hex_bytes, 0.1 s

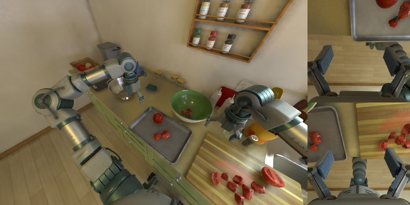R 289 429 218, 1 100 3, 75 1 -66, 94. L -104 419 414, 3 100 1, 76 -2 -65, 93. Base. Head 41 47. Camera 668, 0 73 68, 100 0 0

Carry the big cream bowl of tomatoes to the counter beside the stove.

8AB7EA83785988181521E91283A84C7C487A7D2215800800800800800
